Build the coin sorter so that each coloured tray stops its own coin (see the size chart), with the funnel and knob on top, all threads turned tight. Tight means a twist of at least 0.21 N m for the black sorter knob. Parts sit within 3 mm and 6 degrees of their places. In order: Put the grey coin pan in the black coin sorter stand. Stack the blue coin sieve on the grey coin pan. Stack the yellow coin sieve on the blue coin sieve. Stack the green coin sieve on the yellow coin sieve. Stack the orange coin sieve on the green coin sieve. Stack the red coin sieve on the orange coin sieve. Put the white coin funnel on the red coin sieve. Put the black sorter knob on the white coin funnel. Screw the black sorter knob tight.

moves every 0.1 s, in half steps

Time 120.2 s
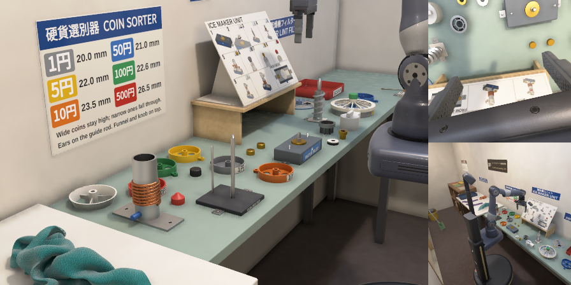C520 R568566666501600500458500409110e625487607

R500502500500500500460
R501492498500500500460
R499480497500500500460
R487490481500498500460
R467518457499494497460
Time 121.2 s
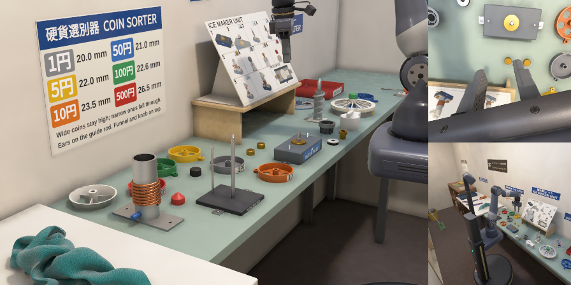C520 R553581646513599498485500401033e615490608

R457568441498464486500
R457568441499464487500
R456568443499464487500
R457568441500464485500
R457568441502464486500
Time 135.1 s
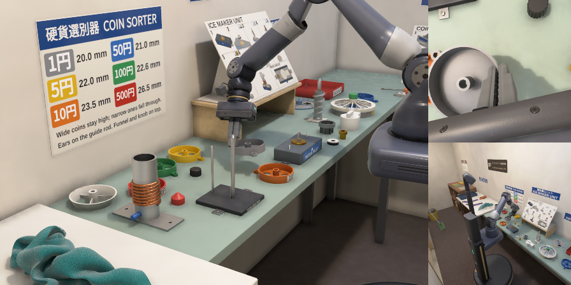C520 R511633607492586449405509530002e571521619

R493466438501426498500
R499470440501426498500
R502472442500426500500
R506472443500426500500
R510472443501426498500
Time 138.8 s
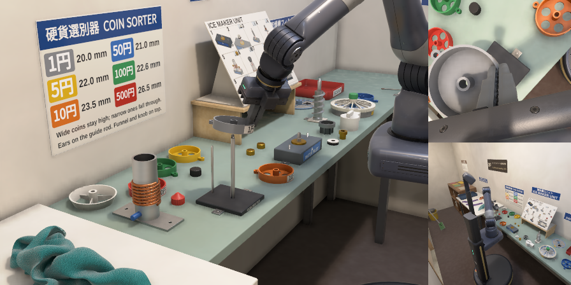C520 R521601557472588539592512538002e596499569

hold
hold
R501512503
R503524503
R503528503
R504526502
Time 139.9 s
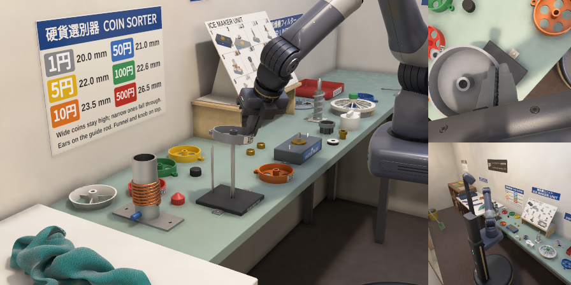C520 R521607557475588540592509538002e593502567

hold
hold
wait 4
R502502501504500495500
R502506501507500490500
R500516500508500486500
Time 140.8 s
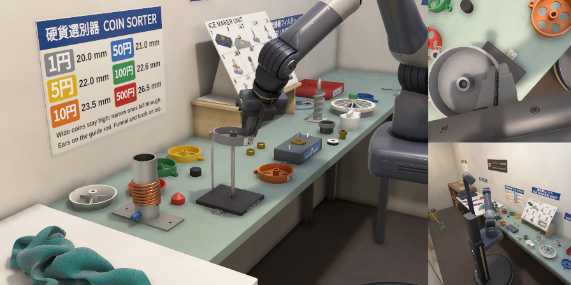C520 R521607556477588542592506538002e591503565

R500524500508500486500
R500534500506500492500
R502538501
R502548501
R502558501
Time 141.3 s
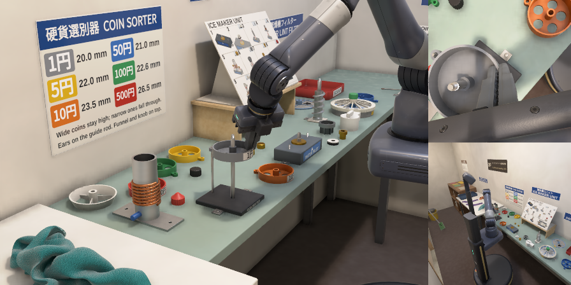C520 R521617556485587546592496538002e585510562

R502568501
R502572501
R501574503
R501570503
R502560501
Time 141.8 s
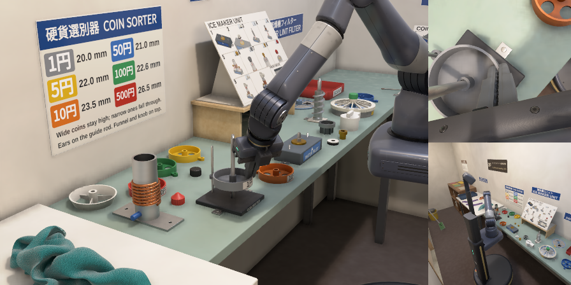C520 R521636557485587546592496538002e576520557

R500548500
R500532500
R502522501
R502510501
hold
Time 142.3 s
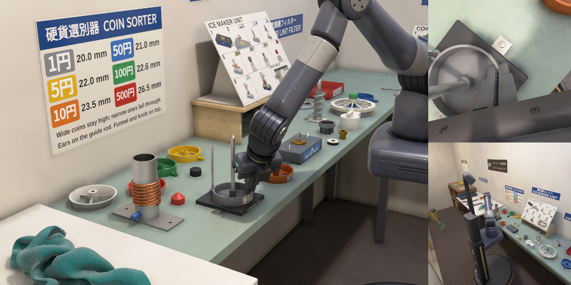C520 R521645556484587546592496538002e573525555

hold
R502500501500500500520
hold
hold
hold
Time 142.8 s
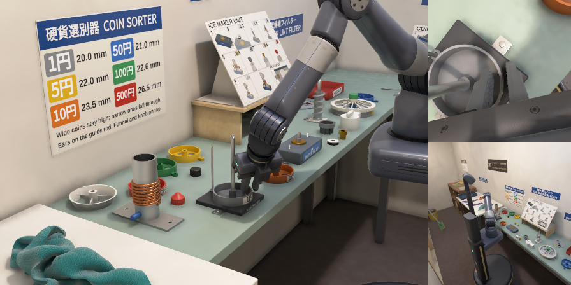C520 R521644556485587546592496538022e573525555

hold
hold
R502492501500500500506
R504482500
R516470494
R526460486
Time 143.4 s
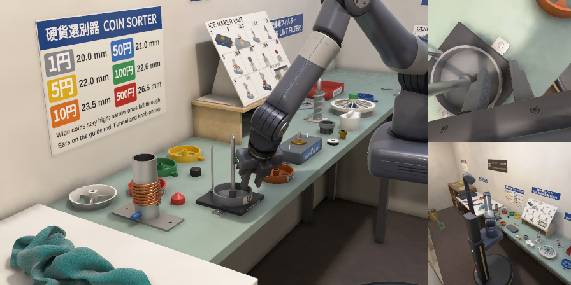C520 R522641556485587546592496538028e575522555

R539466478
R545478474
R536488479
R523494488
R512500497
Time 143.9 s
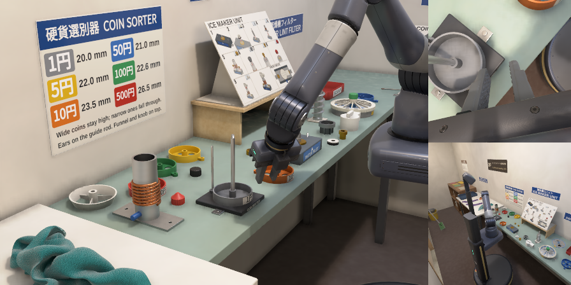C520 R531634550484587546592496538028e582516553

hold
hold
R500500500
B500499500
B499492500
B496479500
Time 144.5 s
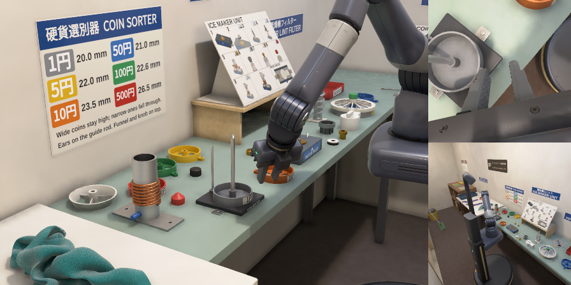C520 R532635550485587546592496538028e583516554

B493465500
B492453500
B491446500
B490444500
B490446500
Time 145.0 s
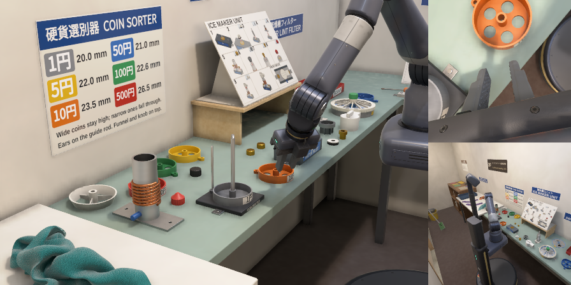C520 R547634572485587546592496538028e598516576

B492454500
B494464500
B496478500
hold
hold
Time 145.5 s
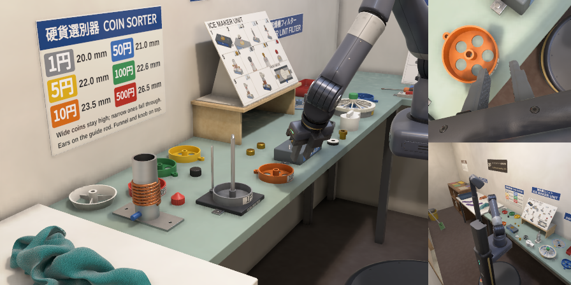C520 R557634586484587546592497538028e608516589

hold
hold
hold
R503486503
R505470509
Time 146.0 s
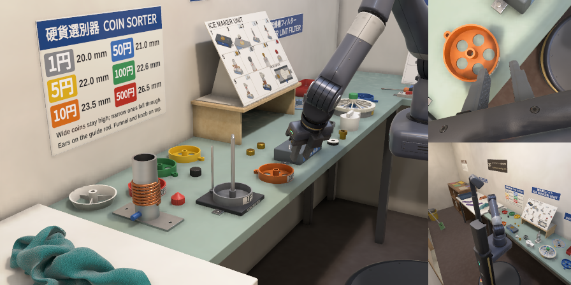C520 R557634585485587546592496538028e608515589

R518464537500502500500
R531464567500504500500
R541474589500510500500
R544486597500516500500
R548490603500522500500
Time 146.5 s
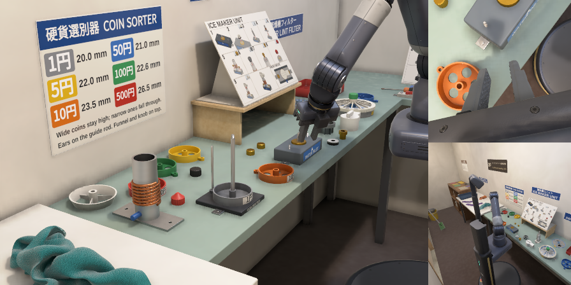C520 R566625604488587547595496531028e615505601

R548492603500526500500
R549492601502532501500
R549492601502536501500
R548492603500536500500
R548492603500534500500
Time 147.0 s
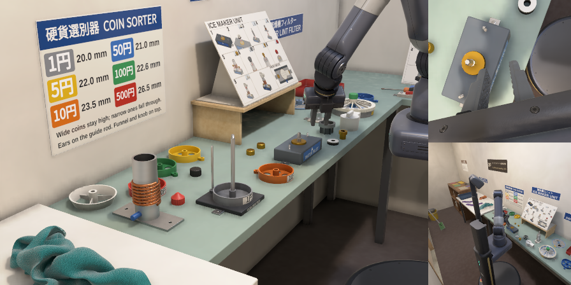C520 R578623629500587548600497505028e619498615

R548492603502534501500
R549492601502536501500
R547490600500536500500
R547492600500534500500
R547492600503534499500
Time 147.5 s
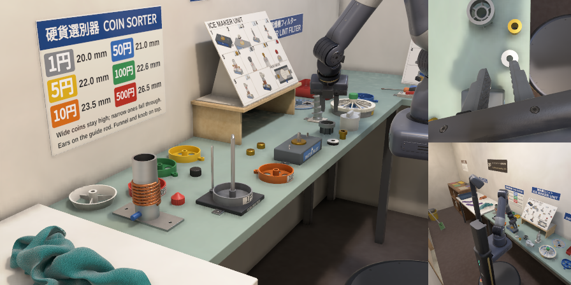C520 R591620656516588545596497472028e623495631

R545492599503534499500
R544490601502536501500
R546490602502534501500
R545492599502534501500
R543492599503534499500
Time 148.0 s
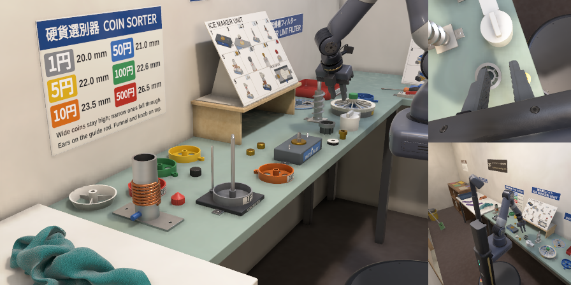C520 R605617686531588537579498439028e628494646

R543492599503534499500
R545492599502534501500
R545492599502534501500
R545492599503534499500
R543496599501532498500
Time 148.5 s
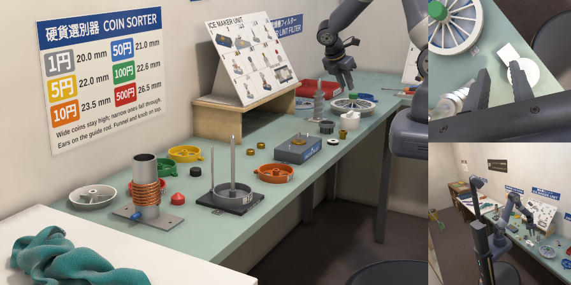C520 R618615712541587526555499416028e632497661

R545500599500532500500
R544506601502534501500
R544508597503534499500
R544514597503534499500
R544518597502532501500
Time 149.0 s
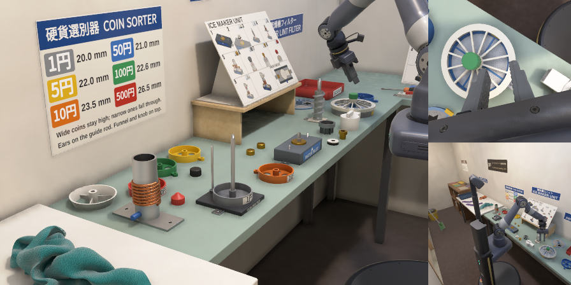C520 R631616739547587511525499403028e634507680

R545524595502532501500
R544526592503532499500
R542530591501532498500
R543534590502530501500
R543536590502524501500
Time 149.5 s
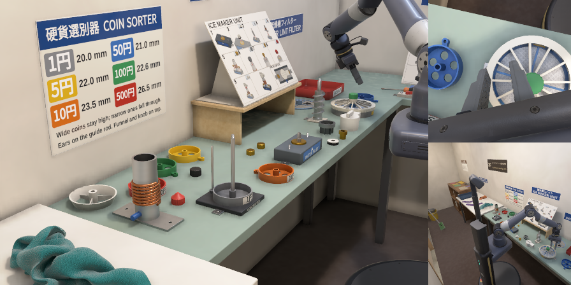C520 R643624765549587496494499400028e639527701

R541536589503520499500
R540540586503514499500
R536540576502508501500
R523536550
R513530525
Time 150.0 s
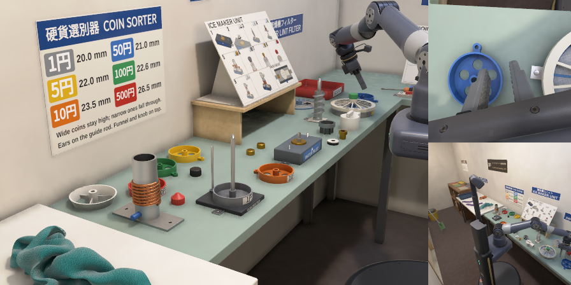C520 R653633785548587490482499402028e644553714

R504516511503500499500
hold
hold
hold
hold
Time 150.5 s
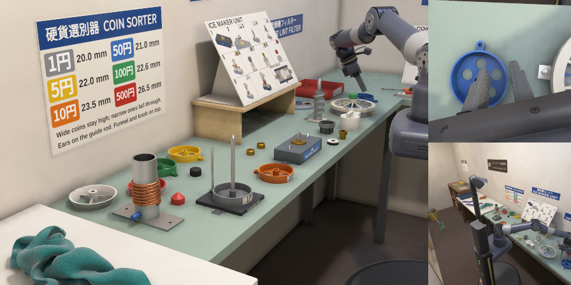C520 R653636788548587491482500402028e644557715

hold
R500500496
R498500495
hold
hold
hold
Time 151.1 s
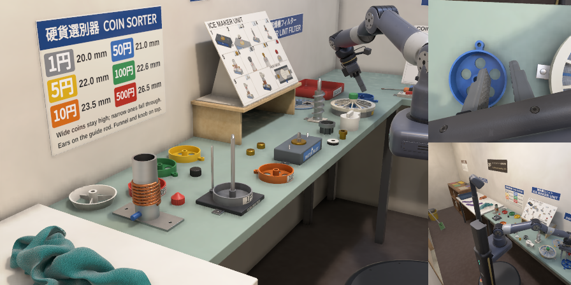C520 R653636787548587491482500402028e644556715

R502512496
R502524495498500499500
R502538495
R502546496
R501540498
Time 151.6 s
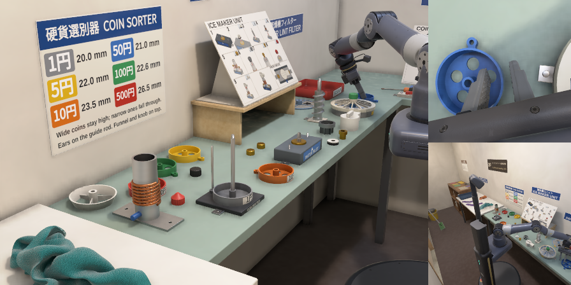C520 R653645786548587490482499402028e644561716

R501528498
R501516498
hold
hold
hold
R501500498500500500472
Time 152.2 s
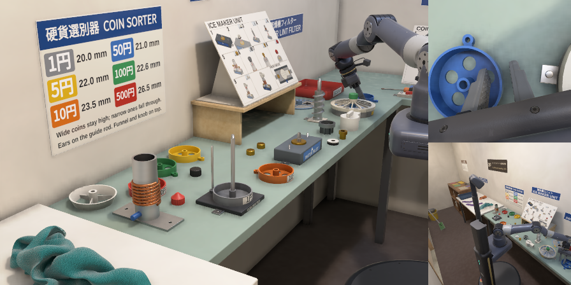C520 R653648786548587491482499402028e644563716

hold
hold
hold
hold
hold
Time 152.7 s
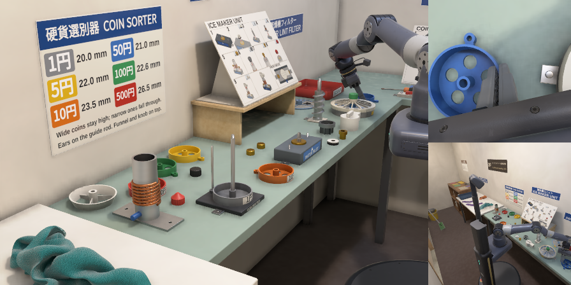C520 R653648786548587490482499402003e644563716

hold
hold
R499486497
R498468495
R490446478502498501500
R480434458500496500500
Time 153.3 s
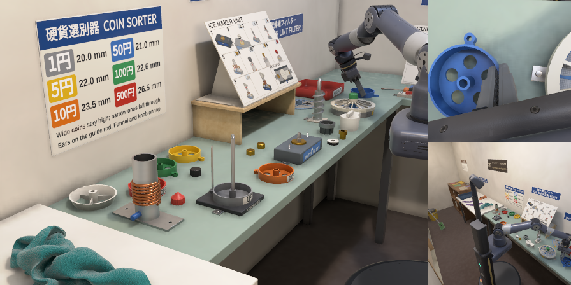C520 R652639783548587492483500401003e643555715

R467428437500492500500
R460434418500488500500
R461436412500482500500
R462438410500476500500
R462436410502468501500
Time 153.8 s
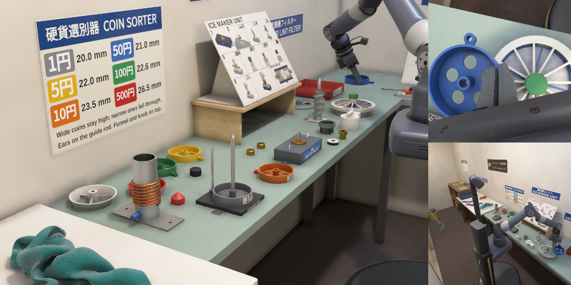C520 R641621762549587501501501400003e638524699

R464436409502464501500
R468438411500462500500
R465440412500458500500
R463444411499458502500
R461448408501458503500
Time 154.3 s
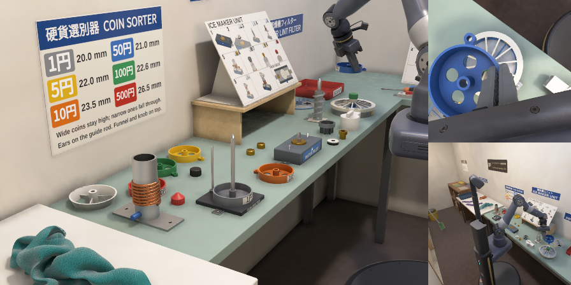C520 R630603737544588521539502408003e639500672

R459456407502458501500
R456464403500456500500
R453474404499456502500
R450480403501456503500
R448490402501456503500
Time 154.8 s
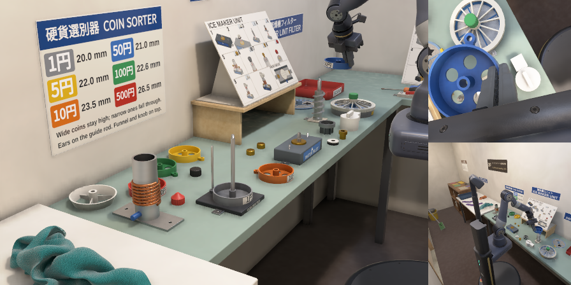C520 R617595711530587539574505433003e646489647

R449498404499456502500
R446502405499456502500
R442504406498456504500
R440506405498456504500
R439506407498456504500
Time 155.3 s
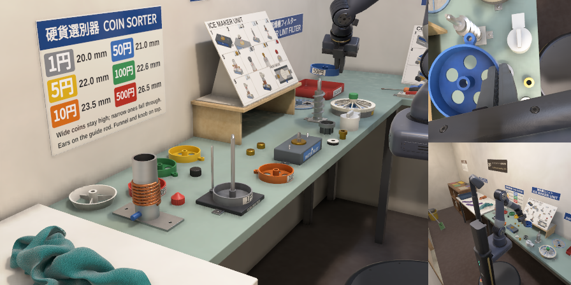C520 R602595685510588547595506469003e652486634

R437506406498456504500
R435506405499456502500
R433506406499456502500
R434506409498456504500
R429506404497454503500
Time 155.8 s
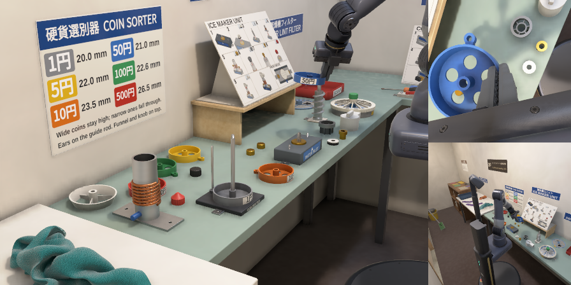C520 R586596662490587547599508507003e652486629

R429506404497456503500
R426504405497456503500
R426504405497456503500
R423504404498456504500
R423506404498456504500
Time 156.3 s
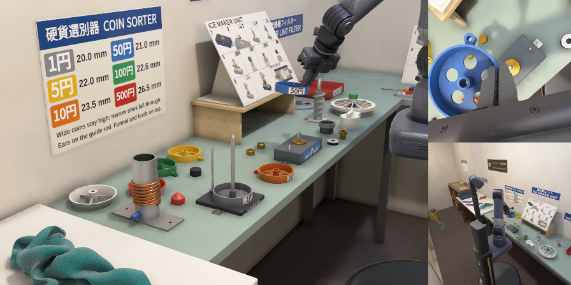C520 R564596633468588536586510551003e644487625

R422506401497456501500
R421504403497456501500
R421504403497456503500
R422506401497456503500
R425504404497458501500
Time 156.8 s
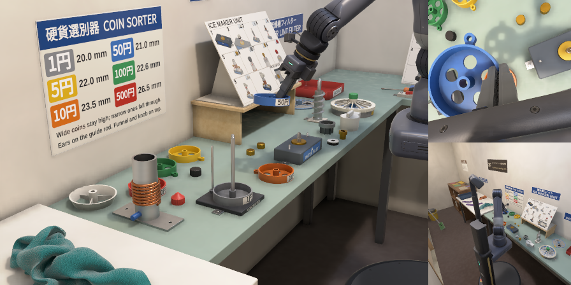C520 R543598606456588518557512581003e632492618

R423504404497460501500
R425504403495464502500
R428504402495470502500
R430504402497476501500
R431504401499480502500
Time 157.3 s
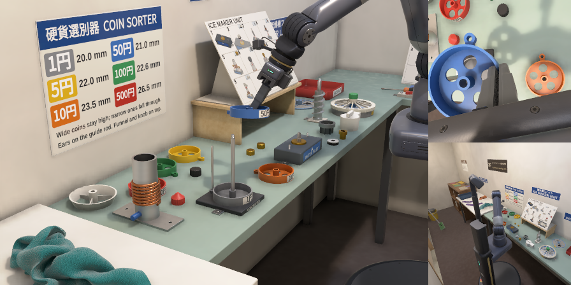C520 R523598578453588503532514594003e618500608

R440506409499486502500
R450508420497492501500
R468510444
R483512470
R492508488
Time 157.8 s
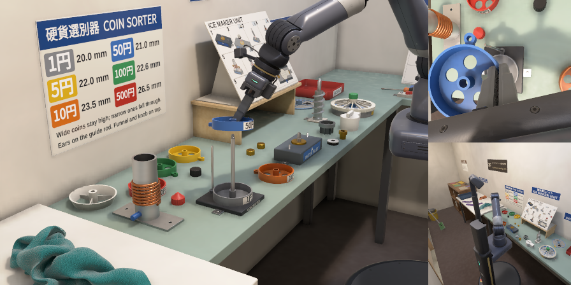C520 R513601562452588500527515595003e608511599

R499502497500498500500
hold
R501500503
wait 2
R503502503
R505502504
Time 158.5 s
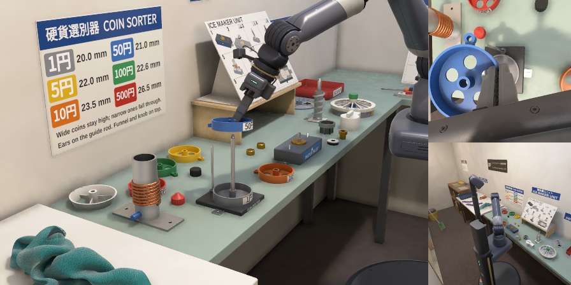C520 R513601562452588499526515596003e607511599

hold
hold
hold
R502512501500502500500
R504524502
